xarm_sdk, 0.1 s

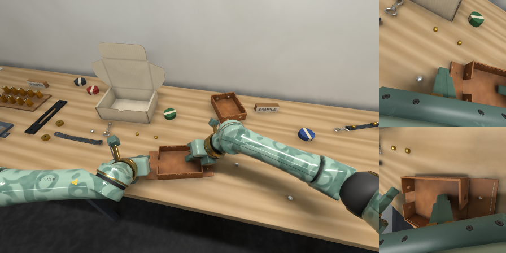R 490 2 797, 18 57 -80, 28 -81 -51, 0. L 479 168 814, 71 -3 -70, 6 -99 10, 0. Base. Head 0 48. Camera 160 0 1330, 67 0 -74, 0 -100 0
right.set_servo_cartesian([489.6, 2.2, 797.1, -147.6, -17.6, 8.3])
right.set_gripper_position(0)
left.set_servo_cartesian([478.9, 168.2, 814.1, 171.9, -45.1, 9.0])
left.set_gripper_position(0)
base.move(0.0, 0.0, 0.0)
head.move(0.0, 48.0)

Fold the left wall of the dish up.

right.set_servo_cartesian([488.8, 1.6, 789.7, -148.1, -17.1, 8.5])
left.set_servo_cartesian([482.1, 164.8, 799.4, 171.3, -44.9, 9.4])
base.move(0.0, -0.2, 0.0)
